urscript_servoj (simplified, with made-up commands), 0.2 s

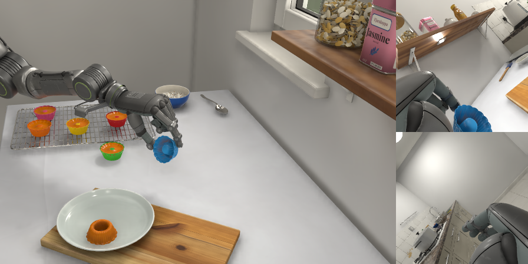R joints -13 55 125 -23 -42 162, 576 -537 330, 93 35 -7, 35 -94 1, 114, tips 18 -13 147, 25 124 148, 5 125 149, -15 125 145, -33 123 122. L joints 14 20 92 6 -33 11, 755 390 112, 59 8 -80, -81 0 -59, 28, tips 18 -23 148, 18 -87 149, 8 -52 79, -12 -49 71, -26 -48 64. Torso joints 785. Camera 1208 -381 629, -39 79 -47, 88 46 5
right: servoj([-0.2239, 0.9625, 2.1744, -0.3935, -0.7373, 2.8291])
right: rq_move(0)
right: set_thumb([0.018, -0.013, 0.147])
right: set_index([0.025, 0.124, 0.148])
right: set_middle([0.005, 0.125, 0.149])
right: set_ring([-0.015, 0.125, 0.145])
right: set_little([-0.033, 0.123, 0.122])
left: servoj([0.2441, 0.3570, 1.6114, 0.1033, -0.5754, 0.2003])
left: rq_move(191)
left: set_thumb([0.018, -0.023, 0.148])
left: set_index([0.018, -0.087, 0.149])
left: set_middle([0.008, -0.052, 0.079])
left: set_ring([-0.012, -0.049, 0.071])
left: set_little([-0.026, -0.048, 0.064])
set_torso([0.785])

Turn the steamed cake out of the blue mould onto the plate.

left: servoj([0.2648, 0.4115, 1.5828, -0.1057, -0.7193, 0.6783])
left: rq_move(224)
left: set_thumb([0.019, -0.029, 0.147])
left: set_index([0.018, -0.081, 0.148])
left: set_ring([-0.012, -0.049, 0.070])
left: set_little([-0.025, -0.047, 0.065])
